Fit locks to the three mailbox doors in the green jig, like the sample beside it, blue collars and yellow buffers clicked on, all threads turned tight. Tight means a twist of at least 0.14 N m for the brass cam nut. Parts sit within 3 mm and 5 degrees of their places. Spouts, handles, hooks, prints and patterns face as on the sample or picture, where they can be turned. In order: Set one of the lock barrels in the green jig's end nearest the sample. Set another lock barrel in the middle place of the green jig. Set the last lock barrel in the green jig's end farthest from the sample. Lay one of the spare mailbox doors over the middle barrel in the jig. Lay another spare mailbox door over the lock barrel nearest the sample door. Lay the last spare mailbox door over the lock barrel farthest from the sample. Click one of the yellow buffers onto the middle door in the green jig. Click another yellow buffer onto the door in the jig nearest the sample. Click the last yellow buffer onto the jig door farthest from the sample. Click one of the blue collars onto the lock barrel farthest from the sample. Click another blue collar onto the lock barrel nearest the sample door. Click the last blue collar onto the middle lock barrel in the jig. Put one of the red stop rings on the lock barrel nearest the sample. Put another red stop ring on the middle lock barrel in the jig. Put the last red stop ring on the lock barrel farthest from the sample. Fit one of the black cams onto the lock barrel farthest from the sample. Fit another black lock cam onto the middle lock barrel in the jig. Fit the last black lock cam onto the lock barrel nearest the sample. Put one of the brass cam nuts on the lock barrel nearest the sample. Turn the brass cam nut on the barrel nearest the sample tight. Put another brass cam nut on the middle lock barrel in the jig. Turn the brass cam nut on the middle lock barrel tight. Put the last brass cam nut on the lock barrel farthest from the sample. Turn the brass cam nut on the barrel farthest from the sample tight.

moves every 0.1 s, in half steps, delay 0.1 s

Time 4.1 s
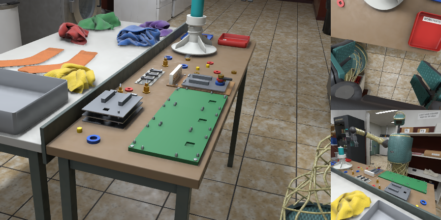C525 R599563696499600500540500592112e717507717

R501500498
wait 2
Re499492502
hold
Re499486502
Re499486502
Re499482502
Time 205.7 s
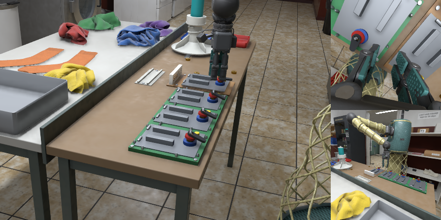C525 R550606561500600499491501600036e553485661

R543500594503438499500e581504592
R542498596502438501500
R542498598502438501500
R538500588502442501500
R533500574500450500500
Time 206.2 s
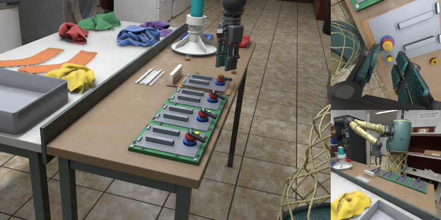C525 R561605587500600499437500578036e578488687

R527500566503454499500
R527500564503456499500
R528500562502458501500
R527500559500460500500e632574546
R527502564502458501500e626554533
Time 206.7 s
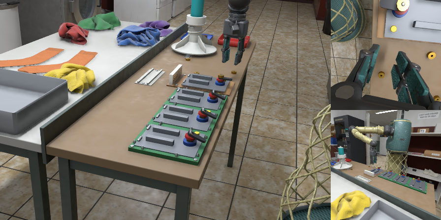C525 R569606605500600499410500544036e613505707

R529506573502452501500e637548526
R528512568502456501500e620532518
R526518557502466501500e581508510
R515522537502478501500
R505520516
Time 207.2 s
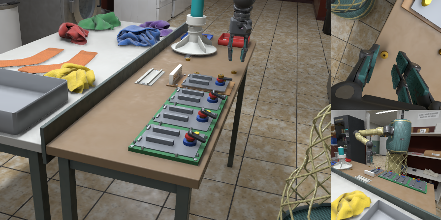C525 R577609622500600499400500508036e645515713

R501512504
R502506501
hold
hold
R499498497500498500500
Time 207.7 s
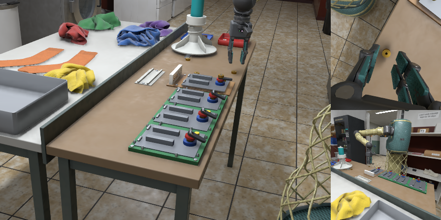C525 R577611624500600500400500506036e648515713

hold
hold
R500512500
R499528502
R497542501
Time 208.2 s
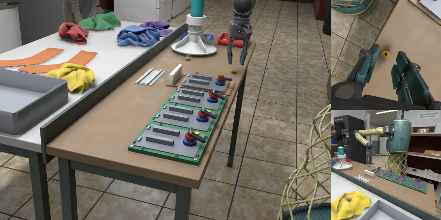C525 R577613624500600500400500506036e646515713

R497548501
R501538503
R502522501
R503510499
R501502498
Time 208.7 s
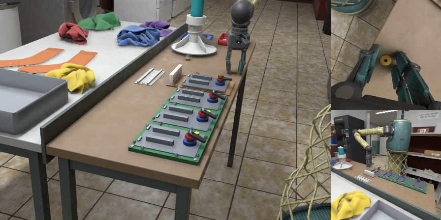C525 R576623624500600500400500506036e639513712

hold
hold
R501498498500500500464
hold
R500500500
R500500500
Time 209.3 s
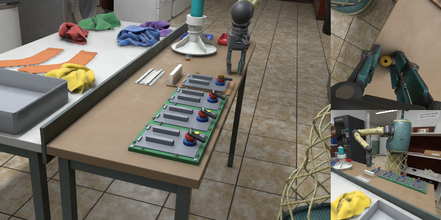C525 R576623624500600500400500506022e639513712

R500498500
R500488500
R501474498500498500500
R501452492500486500500
R494432485500470500500
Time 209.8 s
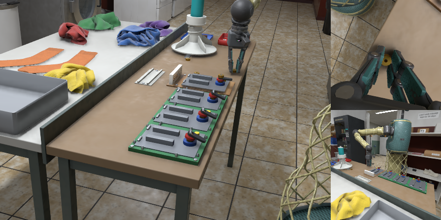C525 R576620624500600500400500505017e641513713

R487430468500454500500
R481442449503442499500
R476460433503436499500
R470478425500436500500
R471490421498436499500
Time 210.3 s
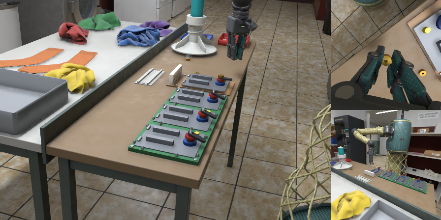C525 R572604614500600501408500461017e631509711

R472496419498436499500
R470498419498436499500
R468500418498436499500
R470500419498438499500
R470498419498438499500
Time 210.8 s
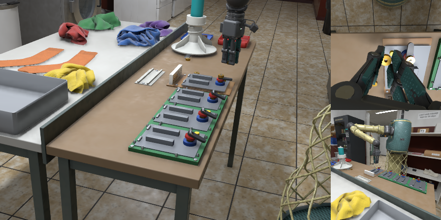C525 R564603592500600500448500415017e593497697

R470498419499438502500
R470500419499436502500
R472500419498436499500e412470414
R469498420498438499500e423478414
R469498420498438499500e429478414
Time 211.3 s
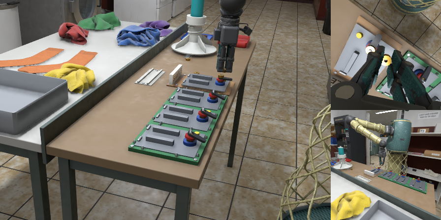C525 R555603569500600500506500400017e563487673

R470500419498436499500e434480411
R471502421499438502500e441482411
R473504428499444502500e450484416
R478508440498456499500e462490431
R482512452498468499500e472504444
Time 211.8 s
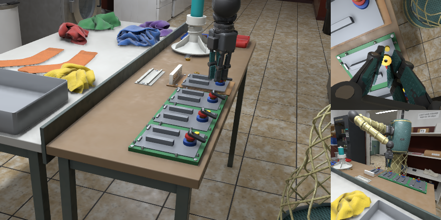C525 R547604548500600501560501420017e545481648

R489514469
R494512485500494500500
R497506495
hold
hold
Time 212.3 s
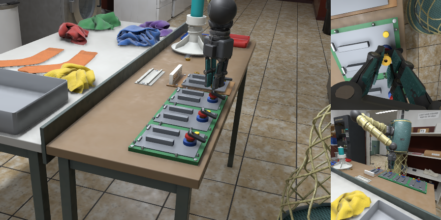C525 R544607540500600500572500430017e540482639

hold
R502498501
R502502501
R500508500
R500514500
R500514500
R503514499
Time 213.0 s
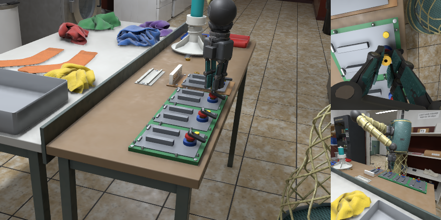C525 R544609541500600500571500430017e540483639

R503512499
R500508500499500502500
R500502500
hold
hold
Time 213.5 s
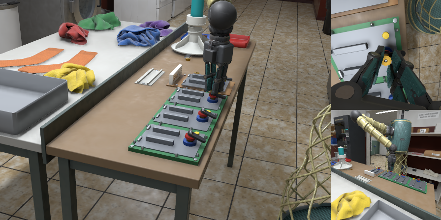C525 R544611541500600500571500430017e539484638

R500502500500526500500e503516509
R500502500500554500500
R500502500500578500500e504518514
R502502501500594500500e506526515
R502502501500600500500
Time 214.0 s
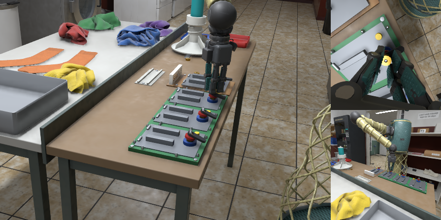C525 R544611541500600500534500406017e540487640

R502502501500602500500e507528517
R500502500501602498500
R500502500501602498500e506528513
R502502501502602501500
R502502501502602501500
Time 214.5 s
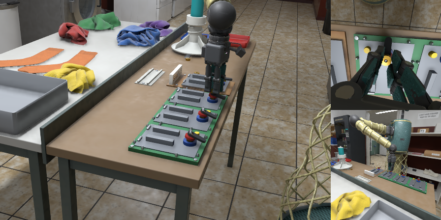C525 R544611541500600500442500418017e542494644

R502502501500602500500e506528513
R500502500500602500500e510532516
R500502500501602498500e508530513
R500502500503600499500
R502502501502602501500e506522508
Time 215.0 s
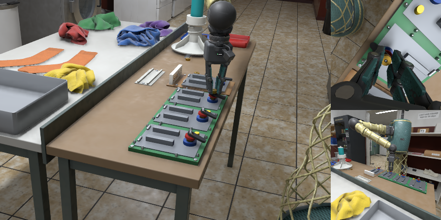C525 R544611541500600500400500502017e544500648

R503502499502602501500
R502502501500602500500e508526509
R500502500501602498500
R500502500501600498500e508524513
R501502498500600500500
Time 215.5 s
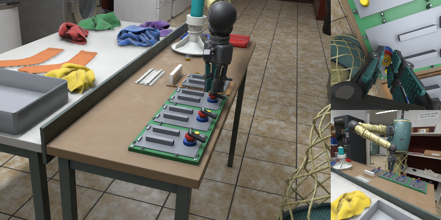C525 R544611541500600500444500583017e545505650

R503502499500602500500e508522509
R503502499500602500500e508524509
R501502498500602500500
R501502498501600498500e507524504
R501502498501600498500
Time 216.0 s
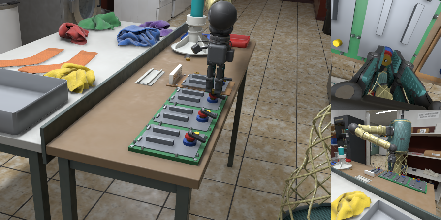C525 R544611541500600500537500593017e547511652

R501504498500598500500e508520509
R501504498500586500500
R501502498500566500500e506518506
R501502498500536500500
hold
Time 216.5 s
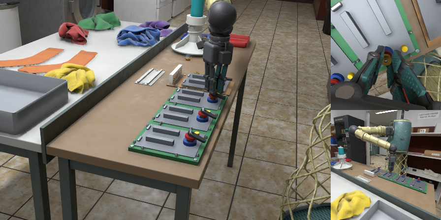C525 R544611541500600501591500542017e549516654

hold
R502504501498500499512
hold
R501502498500498500500
R501498498
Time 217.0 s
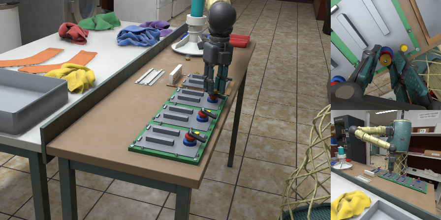C525 R544612541500600500592500540029e549517655

R500498500500494500500
R500500500500472500500
R500500500500446500500
R501498498500422500500e495488496
R501498498500406500500
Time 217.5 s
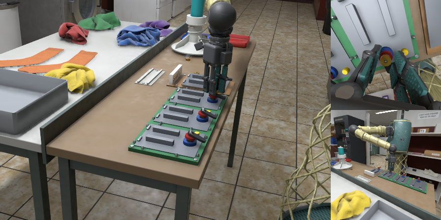C525 R544612541500600500576500565029e548515654

R502498501500398500500e494482494
R500498500498396499500
R500500500498398499500e495480496
R500500500500398500500
R501498498500396500500e491478489
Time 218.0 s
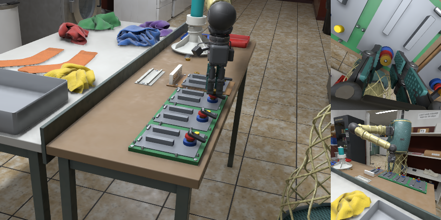C525 R544612541500600500490500600029e547510652

R501498498500396500500
R501500498500398500500e494484494
R500500500500398500500
R502500501500396500500e494478494
R500498500498398499500
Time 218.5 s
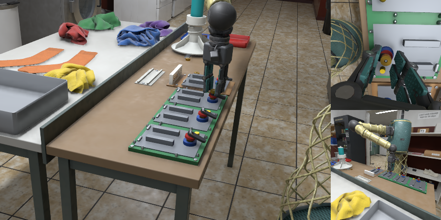C525 R544612541500600500411500546029e545504649

R500498500500398500500e494480492
R501498498500396500500
R501498498500396500500e492480487
R500498500500398500500
R500500500498398499500e495476490
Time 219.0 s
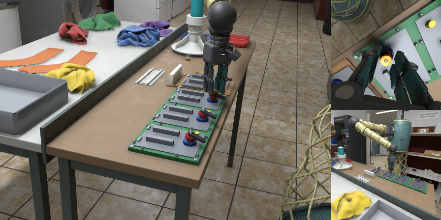C525 R544611541500600500412500452029e543498646

R502500501498396499500e496480488
R503498499500398500500e494478487
R501498498500398500500e492474485
R500500500500398500500e494478485
R500498500500398500500
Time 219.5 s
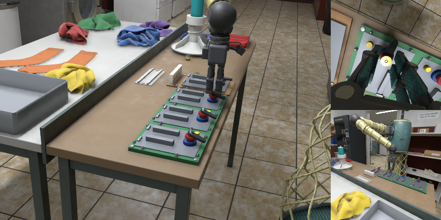C525 R544611541500600500491500400029e541492643

R500498500500398500500e494476485
R501498498498396499500
R500500500498398499500e496478486
R500498500500410500500
R500498500500428500500e496482486
